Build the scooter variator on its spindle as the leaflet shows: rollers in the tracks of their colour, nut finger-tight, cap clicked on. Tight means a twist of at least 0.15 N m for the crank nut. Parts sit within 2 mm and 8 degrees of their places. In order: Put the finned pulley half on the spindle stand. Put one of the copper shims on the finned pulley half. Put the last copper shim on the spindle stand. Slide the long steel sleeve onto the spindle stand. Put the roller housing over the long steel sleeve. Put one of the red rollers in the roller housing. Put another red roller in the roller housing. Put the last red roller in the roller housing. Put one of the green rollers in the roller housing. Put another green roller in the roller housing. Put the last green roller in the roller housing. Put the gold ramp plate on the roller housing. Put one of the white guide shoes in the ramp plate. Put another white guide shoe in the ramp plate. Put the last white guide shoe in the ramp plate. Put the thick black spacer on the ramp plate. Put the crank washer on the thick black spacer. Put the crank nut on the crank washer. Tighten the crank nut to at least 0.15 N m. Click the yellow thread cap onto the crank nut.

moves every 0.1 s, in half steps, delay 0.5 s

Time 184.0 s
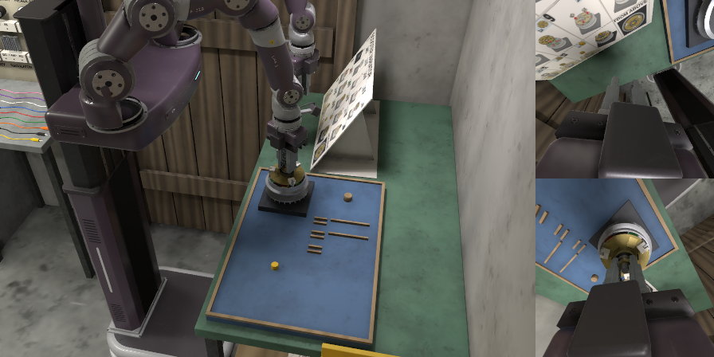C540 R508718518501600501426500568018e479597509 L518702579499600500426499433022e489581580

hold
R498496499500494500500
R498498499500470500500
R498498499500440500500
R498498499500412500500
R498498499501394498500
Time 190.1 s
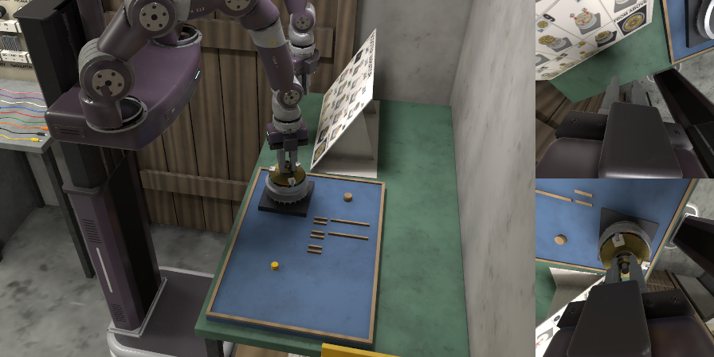C540 R508718518501600501401501486018e479598509 L518702579499600500426499433022e489581580

R497498501
R497498501501502498500
hold
hold
R498498499500500500510
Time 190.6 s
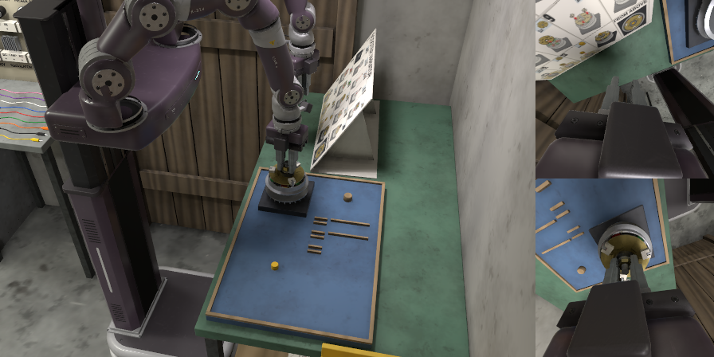C540 R508718518501600500411500546021e479598509 L518702579499600500426499433022e489581580

R498498499500500500508
R498494499
R498478499
R497460496500498500500
R495444481500484500500
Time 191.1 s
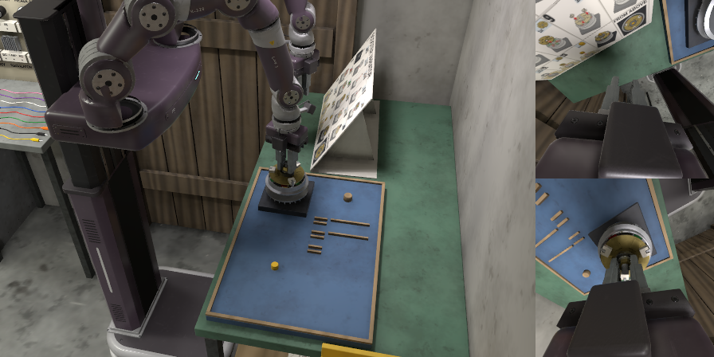C540 R508718518501600500414501551021e479598509 L518702579499600500426499433022e489581580

R492438461500468500500
R491454438500452500500
R488478420500438500500
R486494414499430502500
R487498413497430501500
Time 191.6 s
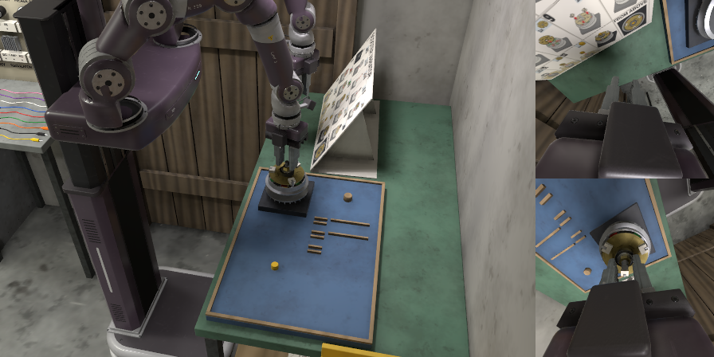C540 R508714518501600500414501551029e477594509 L518702579499600500426499433022e489581580

R487500413498430499500
R487498413498430499500
R484498413497430501500
R484500413497428501500
R487502413498428499500
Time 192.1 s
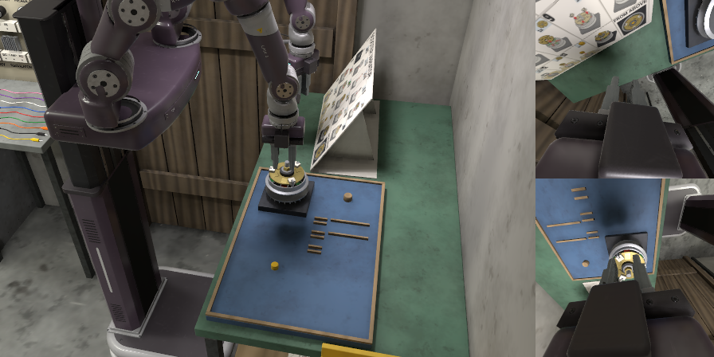C540 R505704502501600501400501506029e474585497 L518702579499600500426499433022e489581580

R489506414498430499500
R488518422497436501500
R488532431497446501500
R492546449498460499500
R494556469498474499500
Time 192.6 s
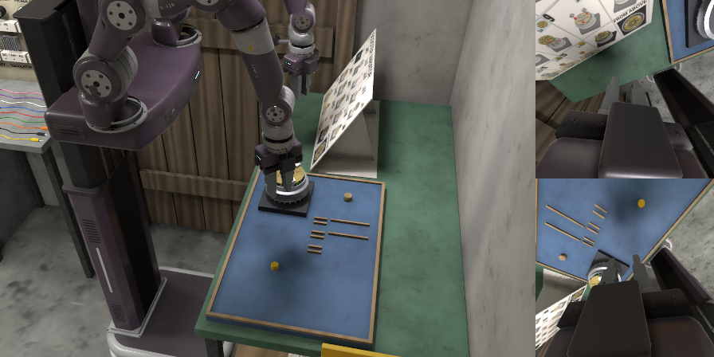C540 R502704478501600501417501444029e472584482 L518702579499600500426499433022e489581580

R495560484498486499500
R497562494498494499500
R498564499
R498562499
R498554499
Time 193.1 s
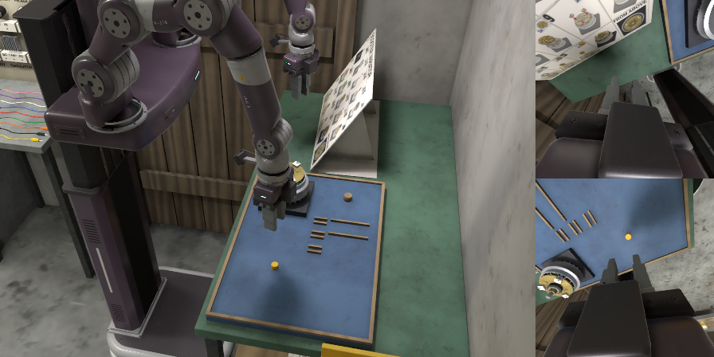C540 R499711459501600501457502410029e473590468 L518702579499600500426499433022e489581580

R497542501
R497524501
hold
hold
hold
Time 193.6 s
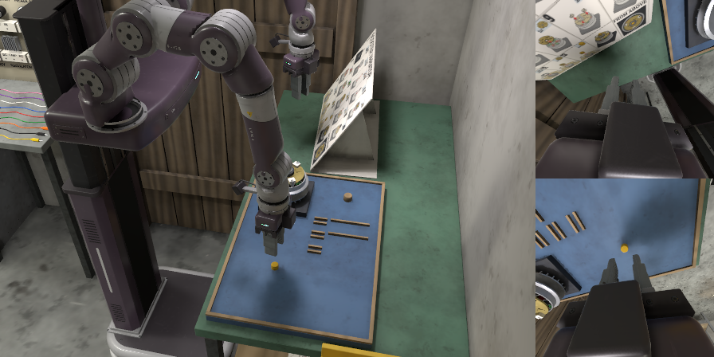C540 R499728457501600501463501407029e478605464 L518702579499600500426500433022e489581580

hold
hold
R501498503
hold
hold
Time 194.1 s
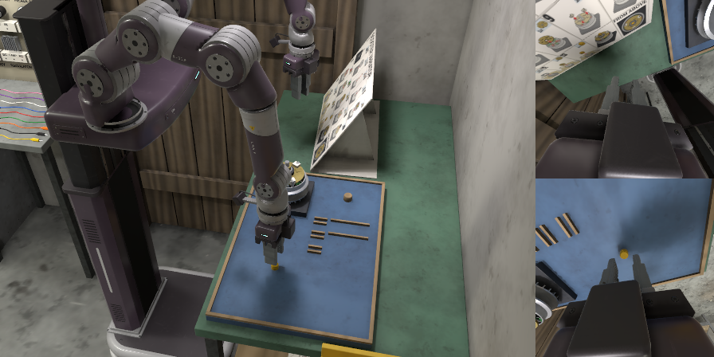C540 R499734457501600501463501407029e480610464 L518702579499600500426499433022e489581580

hold
R497516501499500502500
R497532501
R499534502
R500526500498500499500
R497520501
R497518501
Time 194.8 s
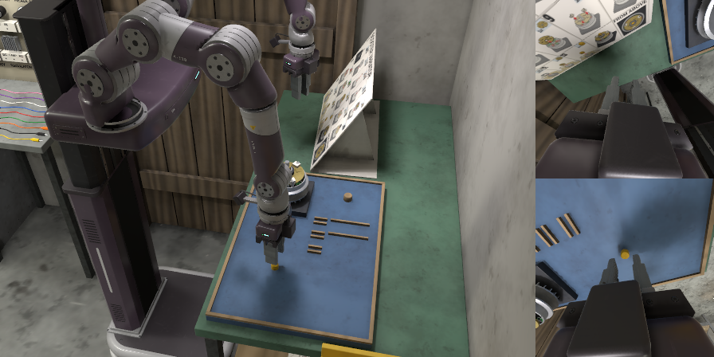C540 R500734457501600500463501407029e480610464 L518702579499600500426499433022e489581580

hold
R497502501500500500481
hold
hold
hold
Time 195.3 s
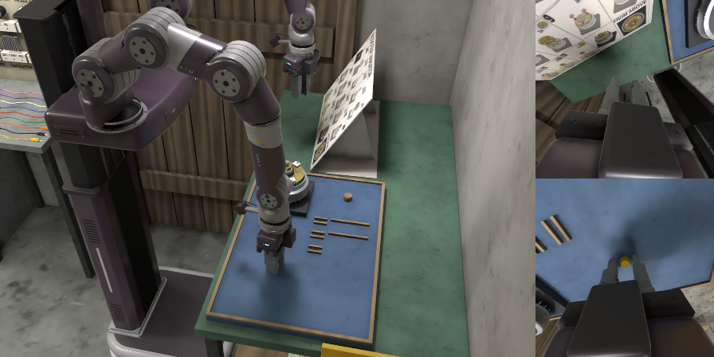C540 R500742457500600499463500407029e482618464 L518702579499600500426500433022e489581580

R498494499
R499476502
R499458513
R504446550
R510442585
R512442605
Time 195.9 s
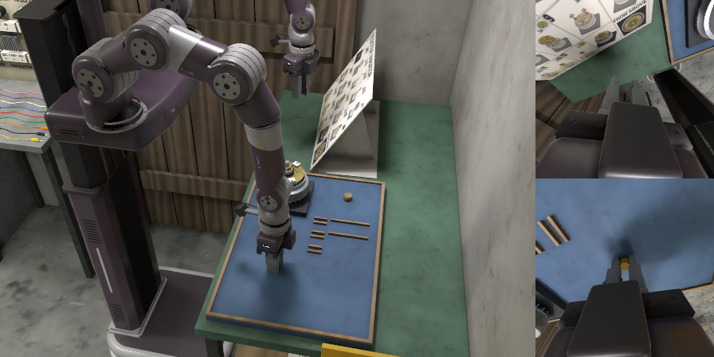C540 R499743457500600499463500407017e482619464 L518702579499600500426499433022e489581580

R513444612
R513444612
R511444612
R512442610
R512442610
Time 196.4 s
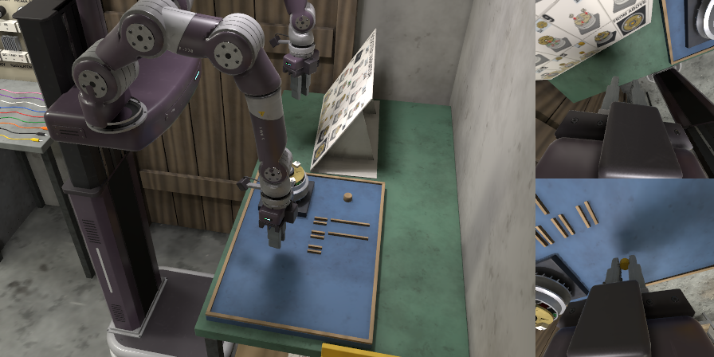C540 R501731470501600499463499407017e482609472 L518702579499600500426500433022e489581580

R511446607
R510452597
R508476568
R505500537
R499508513
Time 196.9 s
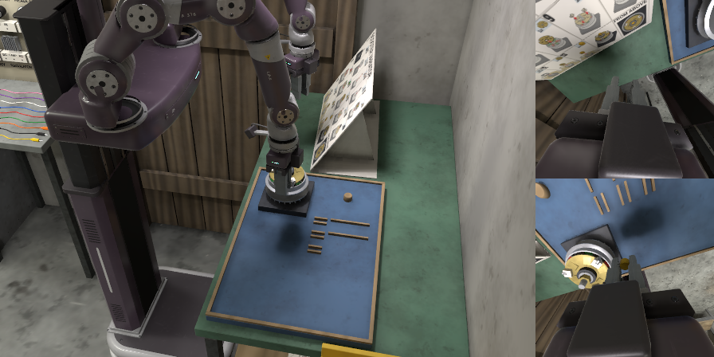C540 R505716500501600499463499407017e479596495 L518702579499600500426499433022e489581580

hold
hold
hold
hold
hold
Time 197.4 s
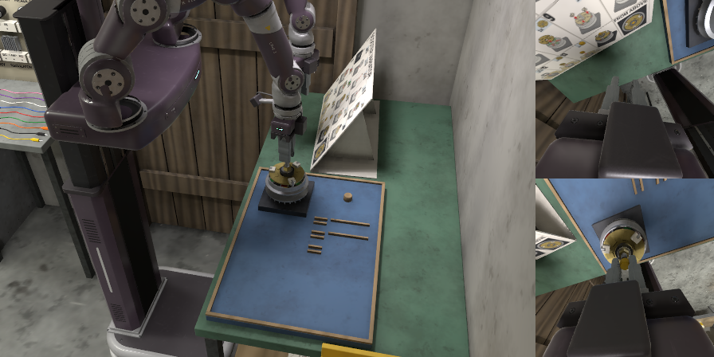C540 R507709519500600499463499407017e475591509 L518702579499600500426499433022e489581580

hold
hold
hold
R497504496 Le489504499
R497512496501500498500
R497514496
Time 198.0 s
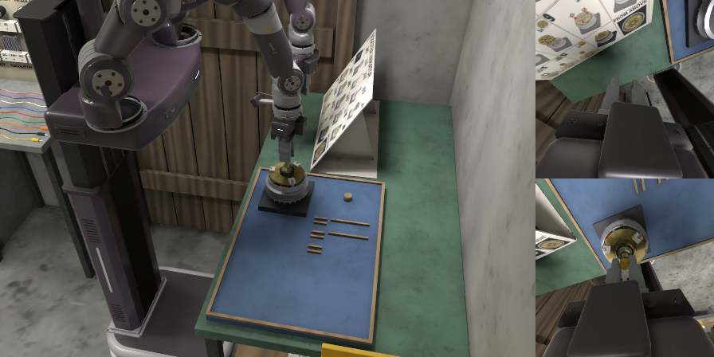C540 R507709519500600500463500407017e475591509 L518702579499600500426499433022e489581580

R498514499
R498514499
R498512499
R498508499
R497512498
hold
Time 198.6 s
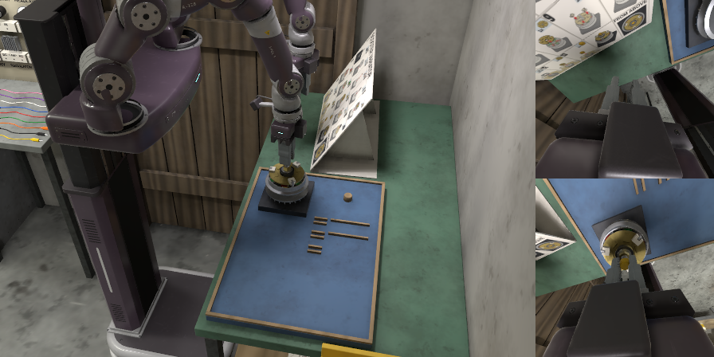C540 R507712518501600500463500407017e475593508 L518702579499600500426500433022e488581580

R497510498
hold
hold
R497500498
R497496498
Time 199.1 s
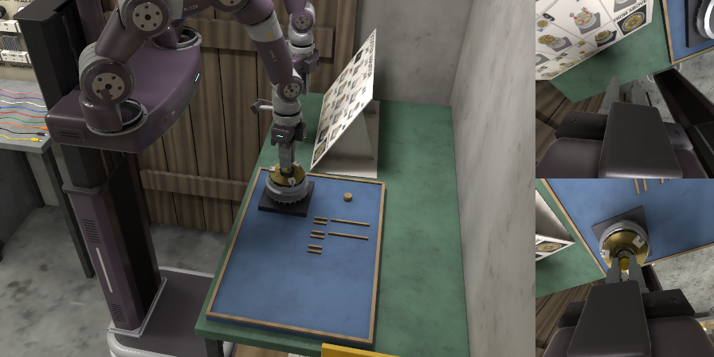C540 R508714518501600500463501407017e476595509 L518702579499600500426499433022e488582580

R497494498
hold
hold
R497494498500500500511
hold
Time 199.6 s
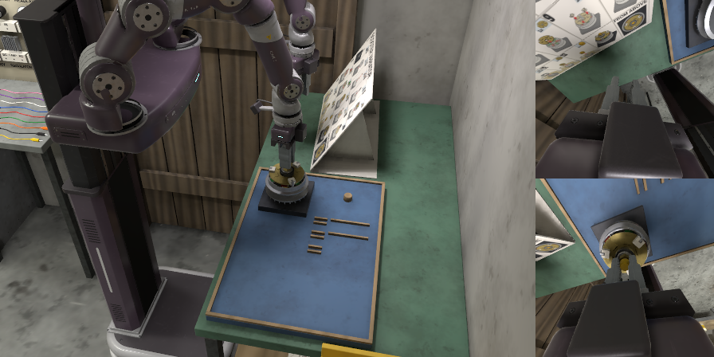C540 R508714518501600500463500407017e477595509 L518702579499600500426499433022e488582580

hold
hold
R499490497
R497472496
R491464475500492500500
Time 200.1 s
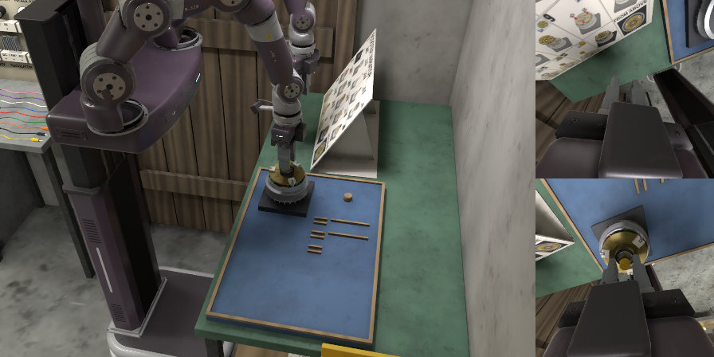C540 R508714518501600500463500407028e476595509 L518702579499600500426499433022e488581580

R482470437500478500500
R474478407500466500500
R473484393500460500500
R472486390500460500500
R470486389499460502500
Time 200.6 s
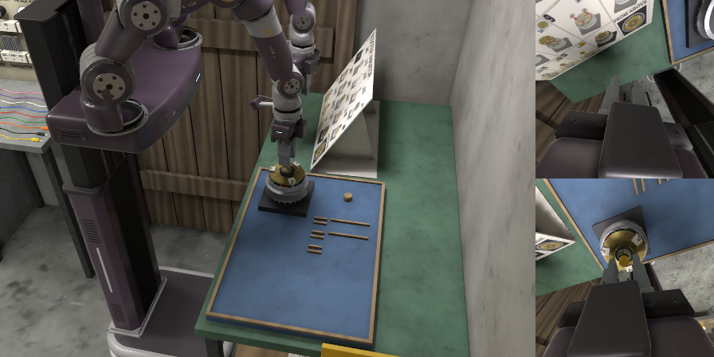C540 R508710518501600500464500407028e475593508 L518702579499600500426499433022e488582580

R469486391497460501500
R469486391497460501500
R471486392497460501500
R472486398497462501500
R475490413497468501500
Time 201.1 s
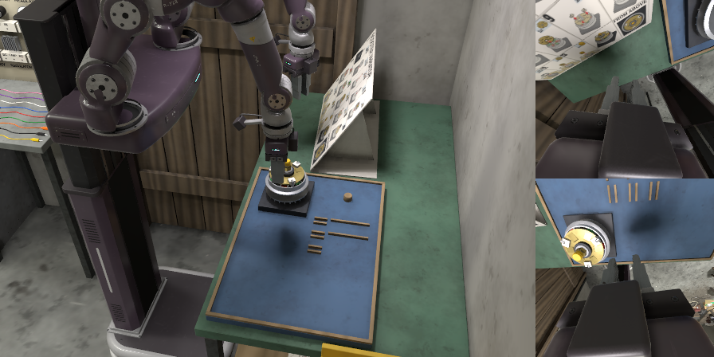C540 R501705492501600502496502400028e471585493 L518702579499600500426499433022e488582580

R482492437497476501500
R490494465497486501500
R494496485
hold
hold
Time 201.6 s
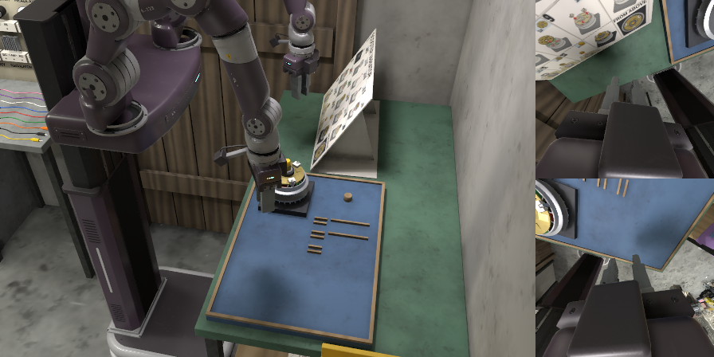C540 R494701464501600501531501405028e465582474 L518702579499600500426499433022e488582580

hold
hold
hold
hold
hold
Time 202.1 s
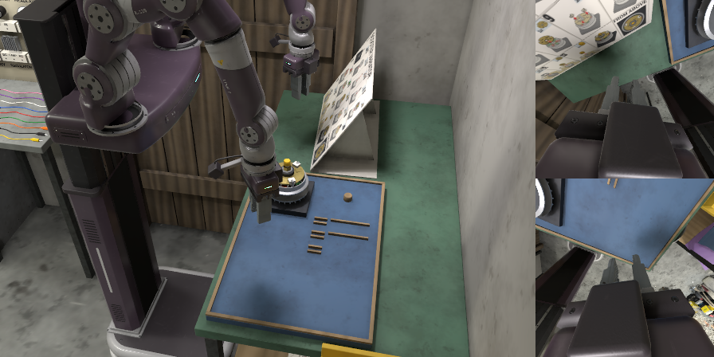C540 R492700457500600500539500408028e463581469 L518702579499600500426499433022e488582580

hold
hold
hold
hold
hold
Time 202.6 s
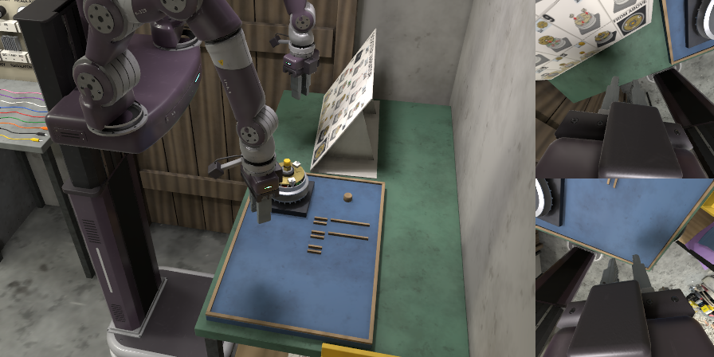C540 R492701457500600500539500408028e463581469 L518702579499600500426500433022e488582580

hold
hold
hold
hold
hold
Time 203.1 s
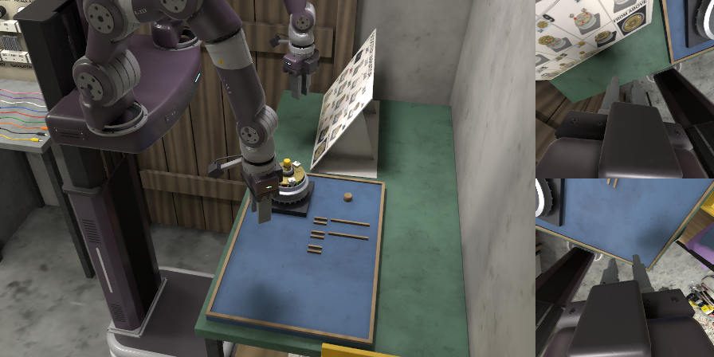C540 R492701457500600500539500408028e463581469 L518702579499600500426499433022e488582580

done
